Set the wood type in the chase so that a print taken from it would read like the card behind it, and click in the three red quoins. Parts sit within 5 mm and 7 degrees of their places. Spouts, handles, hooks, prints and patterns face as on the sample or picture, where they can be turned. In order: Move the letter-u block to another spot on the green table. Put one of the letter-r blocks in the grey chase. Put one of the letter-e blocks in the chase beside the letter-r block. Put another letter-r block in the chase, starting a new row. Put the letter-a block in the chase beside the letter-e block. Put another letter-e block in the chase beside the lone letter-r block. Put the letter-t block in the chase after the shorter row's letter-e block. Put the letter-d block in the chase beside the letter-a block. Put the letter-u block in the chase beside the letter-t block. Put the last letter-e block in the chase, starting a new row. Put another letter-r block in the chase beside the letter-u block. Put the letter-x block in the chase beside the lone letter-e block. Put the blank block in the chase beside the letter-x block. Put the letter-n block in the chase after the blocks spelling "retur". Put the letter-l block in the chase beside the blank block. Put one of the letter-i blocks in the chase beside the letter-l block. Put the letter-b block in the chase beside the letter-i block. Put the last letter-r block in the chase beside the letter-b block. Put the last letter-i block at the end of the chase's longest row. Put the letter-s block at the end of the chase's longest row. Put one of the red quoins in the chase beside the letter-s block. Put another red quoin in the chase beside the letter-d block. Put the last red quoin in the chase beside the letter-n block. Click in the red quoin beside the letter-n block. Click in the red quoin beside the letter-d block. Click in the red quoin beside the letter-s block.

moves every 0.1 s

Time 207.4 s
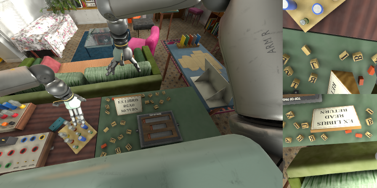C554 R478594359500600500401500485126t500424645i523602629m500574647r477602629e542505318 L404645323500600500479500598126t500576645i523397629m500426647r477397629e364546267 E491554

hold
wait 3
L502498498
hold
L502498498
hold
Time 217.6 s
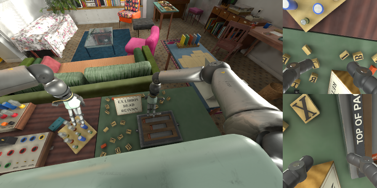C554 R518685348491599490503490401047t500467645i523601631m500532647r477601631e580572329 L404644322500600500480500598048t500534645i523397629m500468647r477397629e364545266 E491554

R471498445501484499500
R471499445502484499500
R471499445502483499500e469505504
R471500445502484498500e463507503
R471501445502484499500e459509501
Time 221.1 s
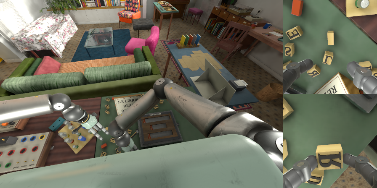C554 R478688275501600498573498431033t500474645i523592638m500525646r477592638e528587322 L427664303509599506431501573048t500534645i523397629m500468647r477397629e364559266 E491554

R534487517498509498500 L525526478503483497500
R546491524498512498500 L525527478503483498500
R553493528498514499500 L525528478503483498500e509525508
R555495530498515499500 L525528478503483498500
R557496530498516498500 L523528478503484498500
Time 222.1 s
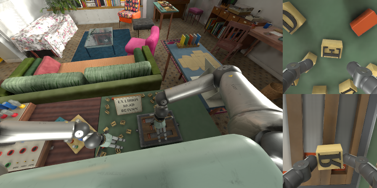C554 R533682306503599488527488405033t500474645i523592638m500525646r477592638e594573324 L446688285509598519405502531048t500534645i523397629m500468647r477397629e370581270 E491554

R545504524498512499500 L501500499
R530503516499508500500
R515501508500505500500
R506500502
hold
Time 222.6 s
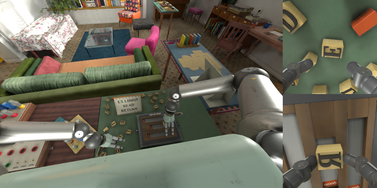C554 R547683314502599486514486402033t500474645i523592638m500525646r477592638e607570317 L446688285508598519405502531048t500534645i523397629m500468647r477397629e370581270 E491554

hold
hold
L500499499
hold
R499500500
L499500499
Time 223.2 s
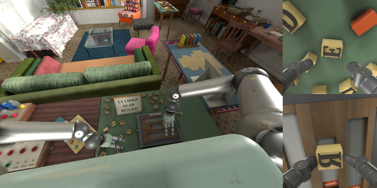C554 R547683314502599486514486402033t500474645i523592638m500525646r477592638e607571318 L446688285509598519405502531048t500534645i523397629m500468647r477397629e370581270 E491554

hold
hold
L500499499
hold
R500504499 L500501499
R500512498 L500505499
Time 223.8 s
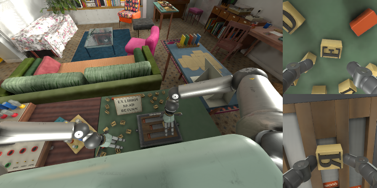C554 R547684314502599486514486402033t500474645i523592638m500525646r477592638e607571318 L446689285509598519405502531048t500534645i523397629m500468647r477397629e370581270 E491554

R500516498500499500500 L500512499t500497500m500504500
R499512499 L500520500t500493500m500507500
R500507500 L499520500t500490500m500505500e505508502
R500503501 L499515499t500495500m500505500e504505503
R500501501501500500500 L500507499t500495500m500505500
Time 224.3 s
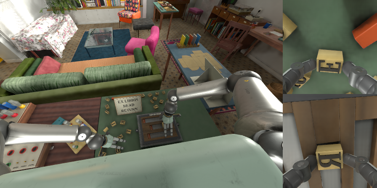C554 R547690314502599486515486402033t500474645i523592638m500525646r477592638e605574318 L446698285508598519405502531035t500527645i523397629m500474647r477397629e372585270 E491554

R501501500502500500500 Lt500498499i500501501m500504499r500501501
R502503498504500500500t500502500i500502498m500497500r500502498 L500500499t500497499i500505504m500504498r500505504
R502504497506500501500t500499500i500501500m500499500r500501500 Lt500496499i500506505m500506498r500506505
R502504497507500501500m500500499 Li500506505r500506505
R502502497507500501500t500499500m500501500 L500499499i500506505m500505499r500506505
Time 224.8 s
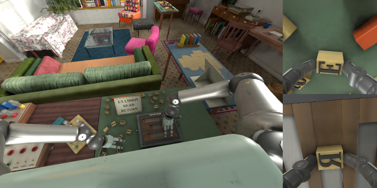C554 R548692314501600495515494401035t500473645i523591639m500526647r477591639e607576316 L446698285509598519405502531033t500526645i523402633m500475646r477402633e372585271 E491554

R502501497t500498500i500501500m500501500r500501500 L500492499
Ri500498501m500501500r500498501 L501481500
R501500499501500500500t500496500i500499501m500503500r500499501 L501473500
Rt500495500 L502470500500501500500
Rt500495500i500503498r500503498 L509475502500503499500
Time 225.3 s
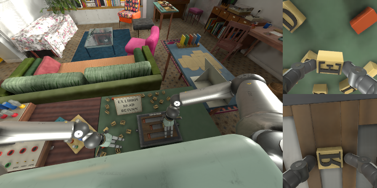C554 R548692314501600499515499401041t500470644i523590639m500529647r477590639e608576315 L447686285509598519405503532033t500526645i523407637m500475646r477407637e370580270 E491554

Rt500496500 L520485505500506499500
R500497499t500498500 L530493508499510500500e523504534
R500493500t500500501i500504497r500504497 L537496509499513499500e531504539
R500489501t500501500i500507495r500507495 L540495510499513499500
R499487502500498500500i500506496m500501500r500506496 L541495511499514499500
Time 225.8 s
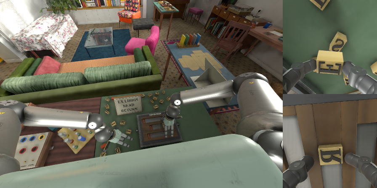C554 R548689314501600499515499401044t500468645i523595636m500529647r477595636e609574315 L465682290515598515414505551033t500526645i523407637m500475646r477407637e382581286 E491554

R496489511500490499500t500499500i500505496m500503500r500505496 L541495511499514499500
R492493523500480498500i500505496r500505496e482491515 L539495510499514499500
R488495535501472497500t500498500e474489520 L539496511499514498500
R485494543502465497500i500504496r500504496e469488521 L540497512499514498500
R484494547502462497500 L540498511499514499500
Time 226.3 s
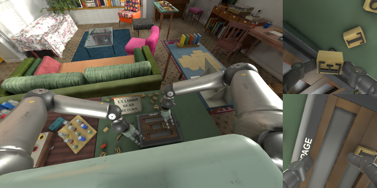C554 R542685332505600502560498420047t500467645i523600632m500532647r477600632e599569322 L488681297520598508431508572033t500526645i523407637m500475646r477407637e401583300 E491554

R484495547503461497500i500503497r500503497 L540498510499514499500
R485496545503461498500 L540498510499513498500e536498515
R485497546504461498500 L540499510499513498500
R485499546504462499500 L539500511499514499500
R484500547504461499500e479498507 L540501511499514499500
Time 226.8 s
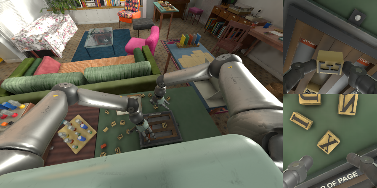C554 R534684358504599511598498482048t500466645i523600632m500532647r477600632e585564329 L510681303523597500453511588033t500526645i523407637m500475646r477407637e422583309 E491554

R484501547505461500500i500504496r500504496e484506504 L540502511499514499500
R485503546505461501500e485510503 L540502511499514499500
R485504546504461501500e480509504 L541502511499514499500
R485504546504462501500e475504504 L540502511500514499500
R487505540504466502500 L535501510500512499500
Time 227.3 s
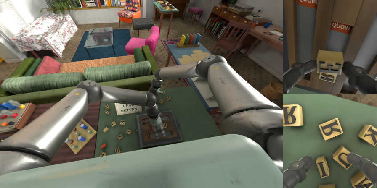C554 R526687382494598517589498546048t500466645i523600632m500532647r477600632e574566331 L530682308523597492476514596033t500526645i523407637m500475646r477407637e445582311 E491554

R489504531503473502500 L529500508499510499500
R493504519502483501500 L519500504499507499500
R497502507502493500500 L509499501500503500500
R499500500501498500500 L502499500501501500500
hold
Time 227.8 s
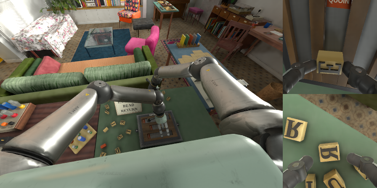C554 R523689392487598517572497569048t500466645i523600632m500532647r477600632e567569332 L540683311522597489487515598033t500526645i523407637m500475646r477407637e456581310 E491554

R500499499
hold
hold
hold
L499499498
R499498498 L498499498
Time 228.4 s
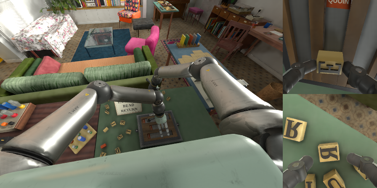C554 R523689392487598517573497569048t500466645i523600632m500532647r477600632e567569332 L540683311523597489487514598033t500526645i523407637m500475646r477407637e456581310 E491554

hold
hold
hold
R499502498 L499509498
R499507498500499500500t500501500i500503497m500498500r500503497 L500517497501500500500
R499515498500498500500t500505500m500495500 L502515498
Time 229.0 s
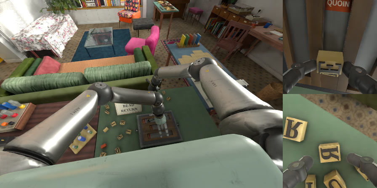C554 R523690392487598517572497569048t500466645i523600632m500532647r477600632e566570332 L540687310522597489487514598033t500526645i523407637m500475646r477407637e457584309 E491554

R499520498t500508500m500491500 L503509500
R499518498i500503497m500495500r500503497 L502504501
R500510499m500495500 L500501501
R499503499t500501500m500496500 L499501500501500500500
Rt500502500i500503498m500495499r500503498 L499502499503500501500t500497500m500504500
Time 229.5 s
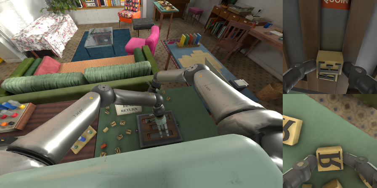C554 R523698392487598517571498570034t500473645i523599632m500525647r477599632e563576331 L541690311523597490487514598033t500526645i523407637m500475646r477407637e459585308 E491554

Ri500501500r500501500 L500503497505500501500t500499500m500502500
Rt500504499i500499501m500494498r500499501 L501504497507500501500t500501500m500501500
Ri500497502m500495499r500497502 L500503497507500501500m500500499
R500496498i500497502r500497502 L500502497506500501500t500502500m500499499
R500486498 Lt500503500
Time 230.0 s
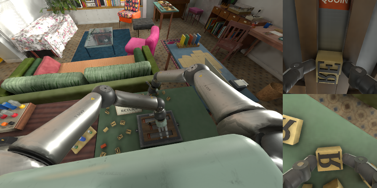C554 R523698392487598517571497570033t500473645i523597634m500524647r477597634e563576331 L541691311521598500486503599035t500526644i523407637m500473647r477407637e460586308 E491554

R499476499i500495503r500495503 Lt500505500m500497500
R499470498 Lt500506500m500497500
R501470494500503499500i500496503r500496503 Lt500507501m500498500
R504479485501510499500
R508489474500516499500 L499499499t500505501
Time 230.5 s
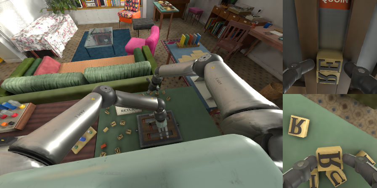C554 R524685389489598519576496565033t500473645i523592637m500524647r477592637e571565332 L541691310520598502487501599042t500530644i523407637m500470646r477407637e460586308 E491554

R511494466500522499500 L499496499t500505501
R513495462501526498500 L499492499500499500500
R513495459500527498500 L497488497500498500500t500501500i500496497r500496497
R512495458500527499500 L491488495500495500500i500494495m500498500r500494495
R512496459500527498500 L478492489500485500500i500493494r500493494
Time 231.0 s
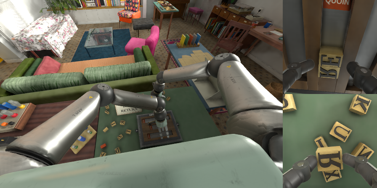C554 R531682368500597522597495523033t500473645i523591638m500524647r477591638e583564329 L539688310520598502483501598046t500534645i523404635m500470646r477404635e457584309 E491554

R512497459500528498500 L465495483499475500500i500494495r500494495e467507502
R512497459500528498500 L454496478499468501500e462509500
R513498460499527498500 L450496475499463501500i500498498r500498498e460512497
R514499460499527498500 L448496473499461501500e463514493
R514499460499528498500 L448496474499461501500i500499499r500499499e465513491
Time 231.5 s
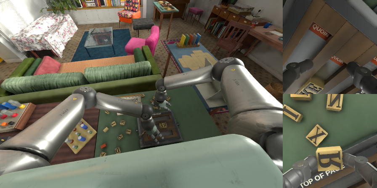C554 R539681347514597518596492472033t500473645i523591638m500524647r477591638e588567327 L516685299515598512429502571047t500533645i523400631m500469646r477400631e437590308 E491554

R514499460499528499500 L448496474499461501500i500498498r500498498e468511491
R513501460499528499500 L449497474499462501500e478497498
R512501461499527498500 L449499475499462501500i500497497r500497497e485485504
R513502461499527498500e500504499 L449499476499462501500i500496496r500496496e487483505
R514503460499528499500e501500499 L448500475499461501500e483489502
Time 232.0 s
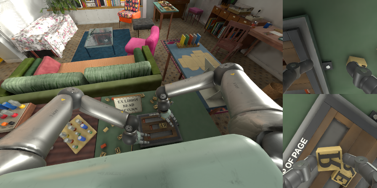C554 R547682325522597507568489428033t500473645i523591638m500524647r477591638e591571326 L487684286504598517400503505047t500533645i523400632m500469646r477400632e424587307 E491554

R514503461499528499500e506504497 L449500475499461501500e472503492
R513503461498527499500e511509493 L449501475499462500500e462511483
R513503460498526499500e514510491 L448503474499462500500e458508480
R511503465499523499500 L448504475499462500500
R509504472499519500500 L449504475500461500500
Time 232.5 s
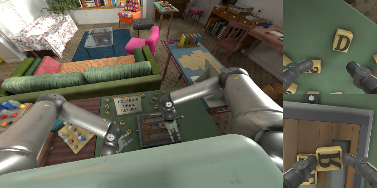C554 R554684304524597493525487404033t500473645i523591638m500524647r477591638e597575322 L458685272493599513423503437047t500533645i523400632m500469646r477400632e404590298 E491554

R506503483499512500500 L450504476500462500500
R502501493499505500500 L452504477500464499500
R500500498 L461505481500471499500e447492450
L471505487500479500500e459498451
L484503492500489500500e475500465
